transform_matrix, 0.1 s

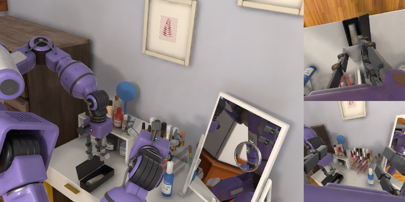R 442 -399 1105, 84 54 -7, 49 -79 -36, 128. L 496 -99 842, 2 0 -100, -5 100 0, 32. Camera -274 -899 1604, 74 53 -42, 61 -79 7
right matrix: 0.253 0.486 0.837 0.442 -0.270 -0.795 0.543 -0.399 0.929 -0.363 -0.069 1.105; gripper: 0.128
left matrix: -0.998 -0.052 0.024 0.496 -0.052 0.999 0.004 -0.099 -0.024 0.002 -1.000 0.842; gripper: 0.032

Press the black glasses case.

right matrix: 0.253 0.486 0.837 0.443 -0.271 -0.795 0.543 -0.399 0.929 -0.364 -0.069 1.105
left matrix: -0.998 -0.053 0.025 0.496 -0.053 0.999 0.003 -0.099 -0.025 0.002 -1.000 0.817; gripper: 0.025
